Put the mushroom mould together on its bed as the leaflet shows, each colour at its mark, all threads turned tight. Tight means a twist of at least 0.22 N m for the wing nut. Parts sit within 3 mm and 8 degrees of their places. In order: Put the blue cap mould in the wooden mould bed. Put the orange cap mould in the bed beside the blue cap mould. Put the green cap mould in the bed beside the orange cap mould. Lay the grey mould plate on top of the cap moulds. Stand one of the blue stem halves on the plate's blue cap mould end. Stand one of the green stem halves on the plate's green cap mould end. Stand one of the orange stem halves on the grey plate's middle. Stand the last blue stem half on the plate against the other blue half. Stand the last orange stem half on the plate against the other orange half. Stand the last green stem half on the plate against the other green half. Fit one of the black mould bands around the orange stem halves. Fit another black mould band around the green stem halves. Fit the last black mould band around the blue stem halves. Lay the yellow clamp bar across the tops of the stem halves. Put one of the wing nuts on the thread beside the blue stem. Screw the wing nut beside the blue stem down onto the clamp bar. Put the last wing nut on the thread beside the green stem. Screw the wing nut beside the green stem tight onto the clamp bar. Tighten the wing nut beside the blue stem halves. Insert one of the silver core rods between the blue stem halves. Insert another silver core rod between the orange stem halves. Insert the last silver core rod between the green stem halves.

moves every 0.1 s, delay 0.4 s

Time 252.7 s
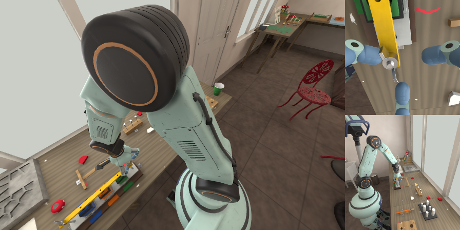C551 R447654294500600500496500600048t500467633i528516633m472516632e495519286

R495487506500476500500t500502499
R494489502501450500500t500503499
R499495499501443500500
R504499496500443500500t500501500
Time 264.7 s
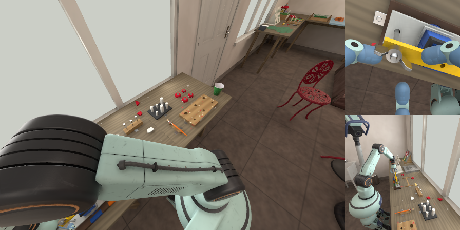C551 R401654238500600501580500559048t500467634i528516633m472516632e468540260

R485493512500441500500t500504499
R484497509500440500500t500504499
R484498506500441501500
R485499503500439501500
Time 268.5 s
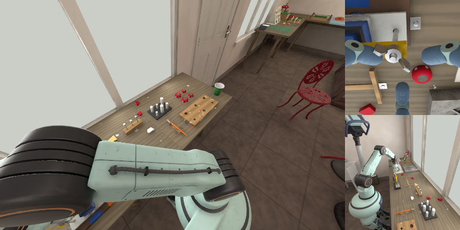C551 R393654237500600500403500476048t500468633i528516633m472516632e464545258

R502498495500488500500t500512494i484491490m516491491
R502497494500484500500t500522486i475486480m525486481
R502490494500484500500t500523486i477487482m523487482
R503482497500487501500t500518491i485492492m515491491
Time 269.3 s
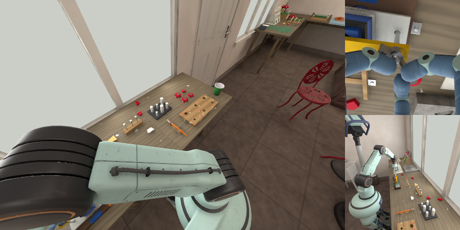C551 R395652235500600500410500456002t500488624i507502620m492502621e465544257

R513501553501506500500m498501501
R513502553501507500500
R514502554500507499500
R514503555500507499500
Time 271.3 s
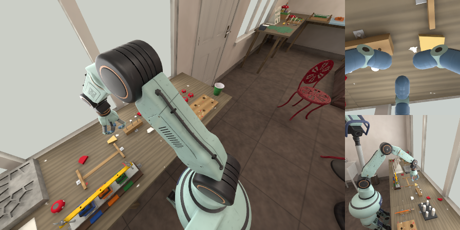C551 R420647342500600500400500493028t500478632i519511632m481511633e482535306

R500500500
hold
hold
hold
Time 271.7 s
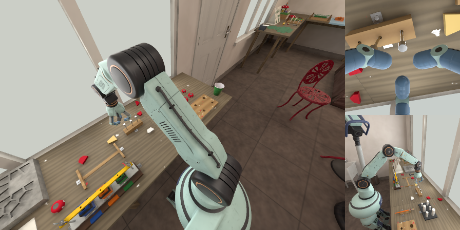C551 R423648355500600500400500498028t500478632i519511632m481511633e483539312

R500509500
R500518500500499500500
R500523501
R500522501
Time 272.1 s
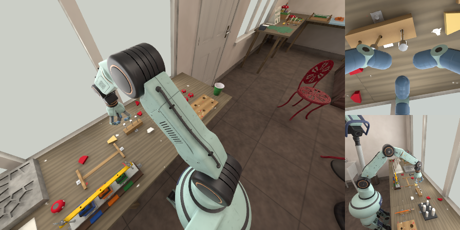C551 R423648355500600500400500498028t500478632i519511632m481511633e483539312

R500519500
R500517500
R500510500
hold
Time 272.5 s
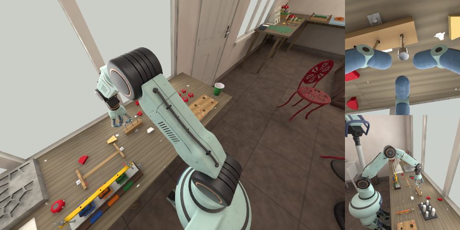C551 R423656356500600500400500498028t500478632i519511632m481511633e481541314

hold
hold
hold
hold
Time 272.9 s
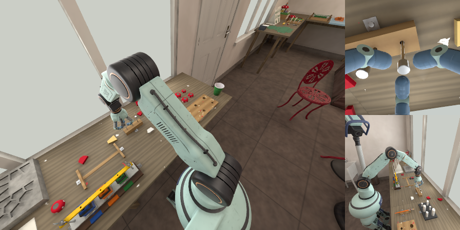C551 R423661356500600500400500498028t500478632i519511632m481511633e479545316

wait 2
Rt500505501i496498501m505498500
hold
R500501500t500505500i496498500m505497500
Rt500504500i495497500m505497500
Rt500504500i495497500m504497500
Rt500504500i495497500m505497500
Rt500504500i495497500m505497500
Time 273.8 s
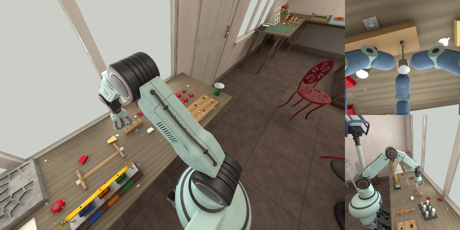C551 R423661356500600500400500498020t500482633i516509633m485509633e479545316

Rt500501499i497499498m502499498
Rt500503497i495497495m505497495
Rt500505495i492496493m507496493
Ri493496494
Rt500504497
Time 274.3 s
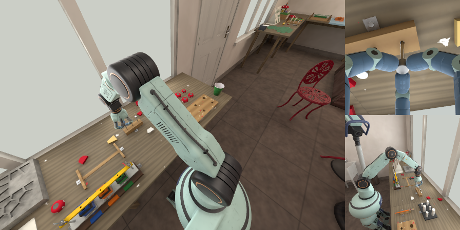C551 R423661356500600500400500498010t500486633i512507634m489506634e479545316

Rm506497496
R500501501i494496496
hold
hold
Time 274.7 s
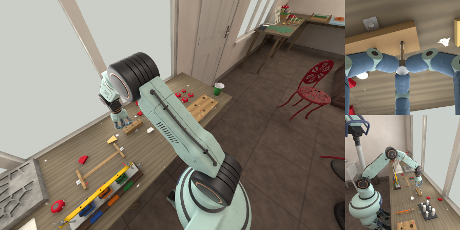C551 R423662356500600500400500498009t500487632i511506632m490506632e479545316

hold
R500490499
R500479498
R499468491
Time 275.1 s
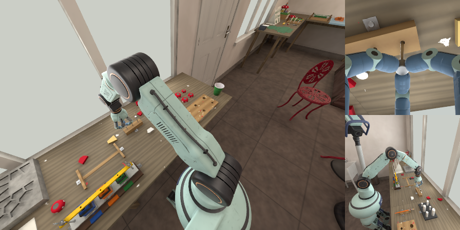C551 R423662356500600500400500498009t500487632i511506632m490506632e479545316

R498463482500499500500
R496462472500498500500
R496466464500497499500
R494473456500497499500
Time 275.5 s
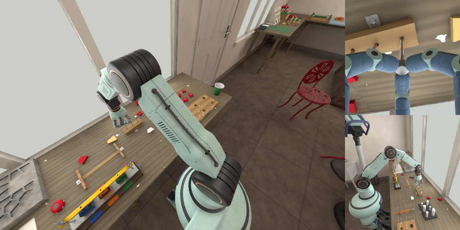C551 R423656355500600500400500498009t500487632i511506632m490506632e480543315

R493480451499497500500
R494488450499496500500
R494492449499496500500
R493494448499496500500
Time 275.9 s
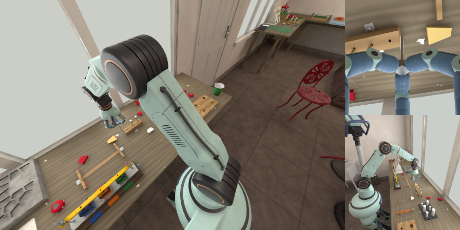C551 R422640342500600501400500494009t500487632i511506632m490506632e485533306

R493494449500496500500
R493494448500496500500
R493494448499497500500
R493494447499497499500
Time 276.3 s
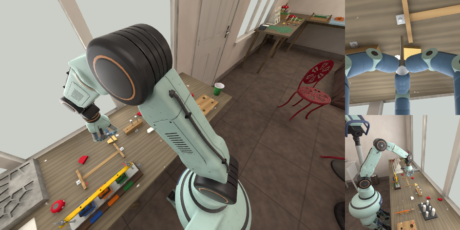C551 R419635319500600501401500489009t500487632i511506632m490506632e488526295

R493494448499496499500
R493494449499496500500
R493495448499496500500
R493495447499496500500
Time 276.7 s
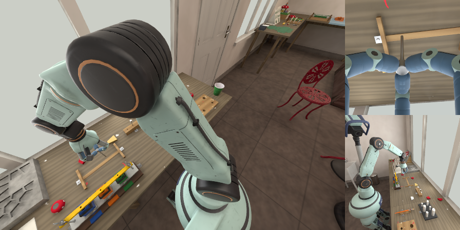C551 R417632297500600501401500483009t500487632i511506632m490506632e489523286

R493496447499496500500
R494500451499497500500
R495504455499497500500
R496508467
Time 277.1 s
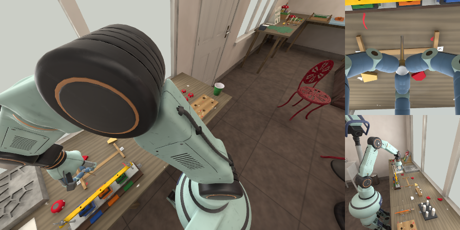C551 R414630274500600501403501478009t500487632i511506632m490506632e488522277

R497509479500499501500
R498507491
R499503496499499500500
R500501499
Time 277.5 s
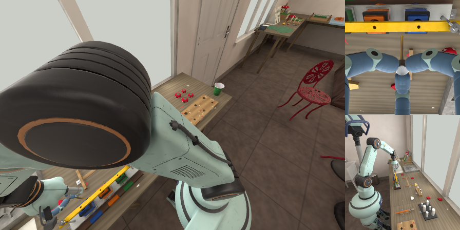C551 R412630253500600501404501473009t500487632i511506632m490506632e486524269

hold
hold
R500500500
hold
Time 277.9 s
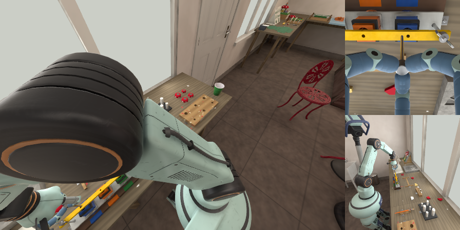C551 R411633249500600500404500472009t500487632i511506632m490506632e483525267

hold
R499501499
R497502499
R496503499
R496503499500500501500
R496503498
R496503498
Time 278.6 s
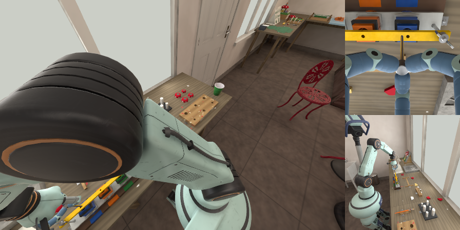C551 R411633249500600500404500472009t500487632i511506632m490506632e483525267

R497504499
R499504500
R500504500
R499503500
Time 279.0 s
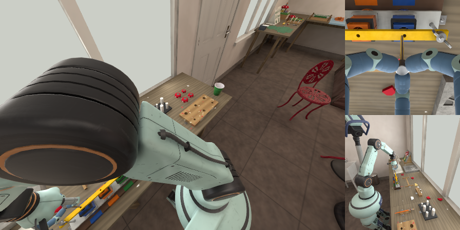C551 R409634248499600500404499472009t500487632i511506632m490506632e482526266

R499504500
R500505500
R500504500
R500502500
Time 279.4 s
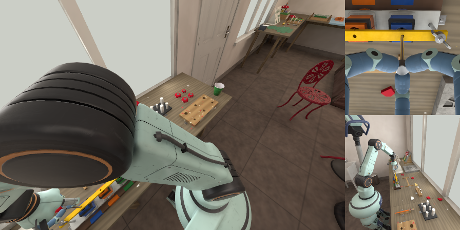C551 R409636248499600500404499472009t500487632i511506632m490506632e481527266

hold
hold
hold
R500509500
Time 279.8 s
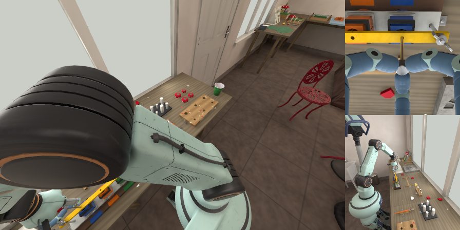C551 R408638248499600500404499472009t500487632i511506632m490506632e480528266

R500518500
R500525500
R500528500
R500527500
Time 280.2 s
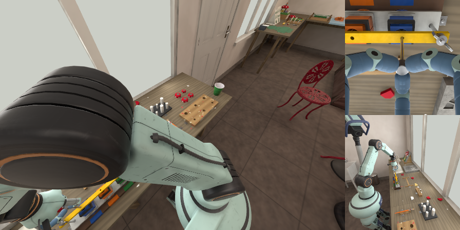C551 R408639248499600500404499472009t500487632i511506632m490506632e480528266

R500524500i494495495m505496496
R500517500
R500510500
R500505500
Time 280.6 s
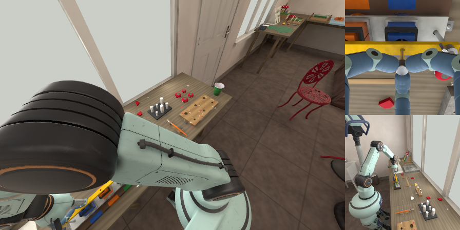C551 R408650248499600500404500472009t500487632i511506632m490506632e475532265

hold
hold
Rt500503499i495497497m504497498
Rt500501499i498499499m502499499
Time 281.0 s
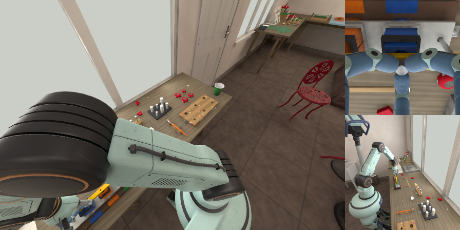C551 R408656248499600500404499472009t500486632i511505632m489505632e472535264

Rt500499500i501500500m499501500
Rt500497500i503501500m497502500
Rt500495500i504502500m496502500
Rt500494500i506504500m494504500
Rt500497500i504503500m496503500
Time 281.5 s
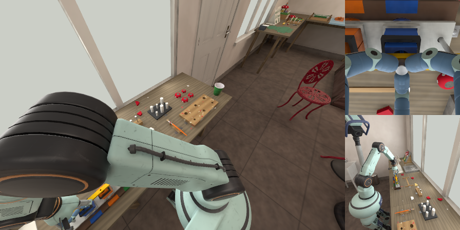C551 R408656248499600500404499472010t500486632i511506632m489506632e471536264

hold
hold
hold
R500499500
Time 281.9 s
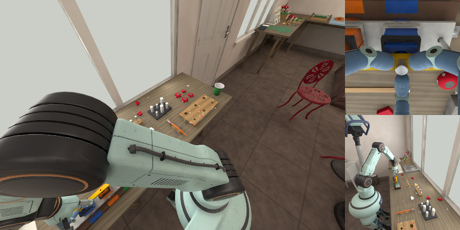C551 R408656248499600500404499472021t500480632i516508632m484509632e471536264

hold
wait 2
R501491502t500498500i501501500m498501500
R502482507500501500500
R504476520i501501500
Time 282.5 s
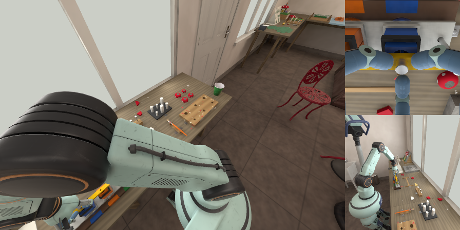C551 R408656248499600500404499472024t500480632i518510632m483510632e471535264

R507477534500502500500
R509485544500503500500
R510494550500504500500
R511500552500504499500
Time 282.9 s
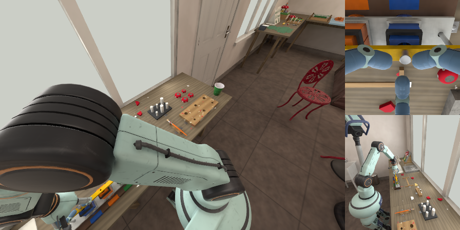C551 R409651250499600500404499472027t500478632i518510632m482511632e474533266

R511501552501503499500
R510502551501503500500
R510501551501504500500
R511501552501504500500
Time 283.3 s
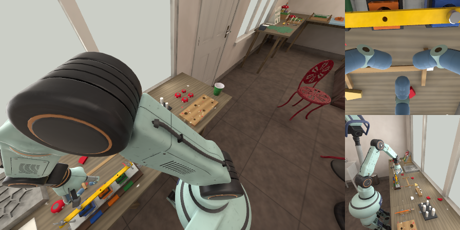C551 R413646270499600500403499477027t500478632i519511632m481511632e480528274

R511501552500503500500
R511501552500503499500
R510501551501504499500
R510502552501504500500
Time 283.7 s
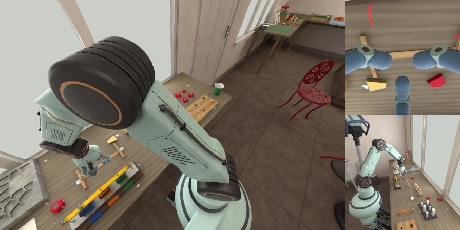C551 R417646293499600500402499482027t500478632i519511632m481511632e483527284

R511501551501503500500
R511501552501503500500
R510501552501504500500
R511502552501504499500
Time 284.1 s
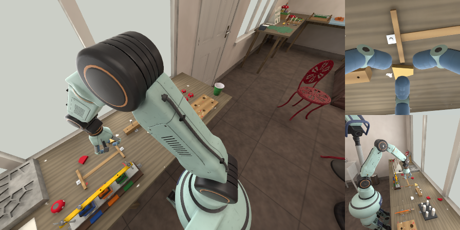C551 R421647315500600500401500487027t500478632i519511632m481511632e484528293

R511502551500503499500
R510501550500503500500
R510501547501503500500
R508501537501502500500
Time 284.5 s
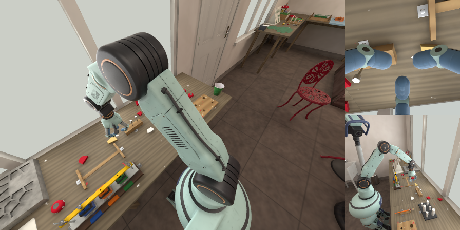C551 R426647338500600500400500492027t500478632i519511632m481511632e486531303

R505501525501502500500
R503500512
hold
R500500500
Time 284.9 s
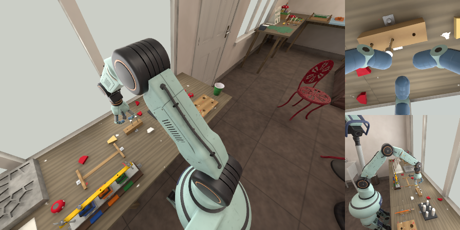C551 R430648359500600499400500497027t500478632i519511632m481511632e486536313

hold
R500501500
R502509499
R504518498
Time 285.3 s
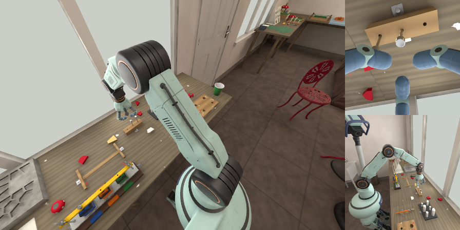C551 R431648364500600500400500498027t500478632i519511632m481511632e486538316

R504522499
R503521499
R502520499
R501517500
R500510500
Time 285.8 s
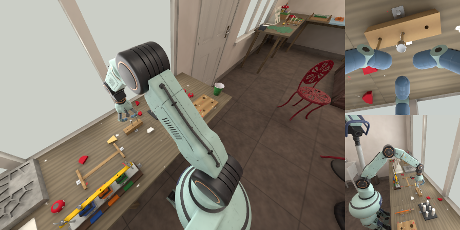C551 R431652363500600500400500498027t500478632i519511632m481511632e486539317

R500503500
hold
hold
Rt500505500i496498500m504498500
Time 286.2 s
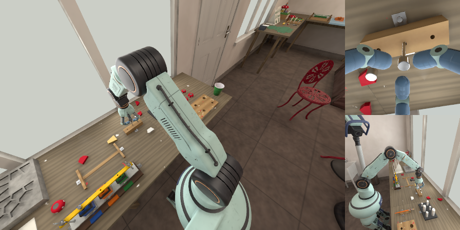C551 R432661363500600500400500498027t500478632i519511632m481511632e484543319

hold
Rt500505500i496498500
Rt500504500i496498500m504498500
Ri496498500m504498500
Rt500503500i496498500m504498500
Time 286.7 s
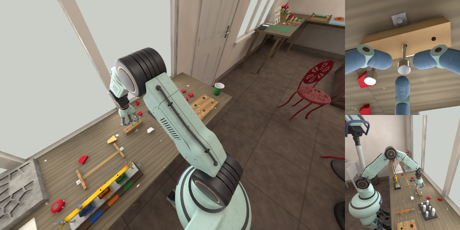C551 R432662363500600500400500498026t500479632i518510632m482510632e483543319

Rt500504500i496497500m504498500
R500501500i500499500m500500501
Rt500500499i498499498m502499498
Rt500501498i495497496m505497496
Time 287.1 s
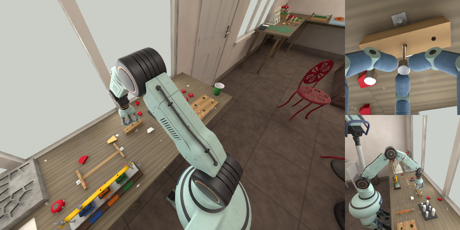C551 R432661363500600500400500498014t500485632i513508633m487508632e483543319

Rt500503497i492496494m508495494
Ri493496495m507496495
Ri494497496m506497496
hold
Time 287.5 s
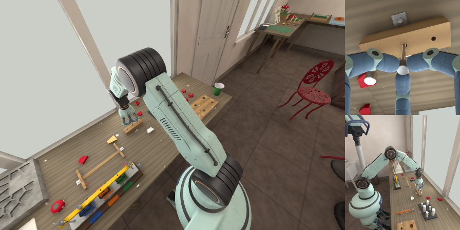C551 R432662363500600500400500498011t500487633i512507633m488507633e483543319

hold
R500501500
hold
hold
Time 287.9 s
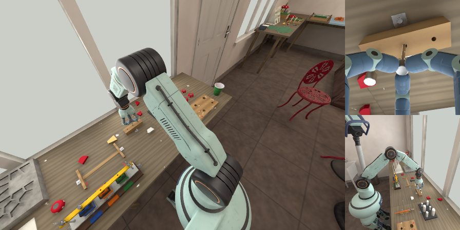C551 R432662363500600500400500498009t500487632i511506632m489506632e483544319

R500490500
R500479499
R499468491500499500500
R499462481500498500500
R498461470500498500500
R497465461500497500500
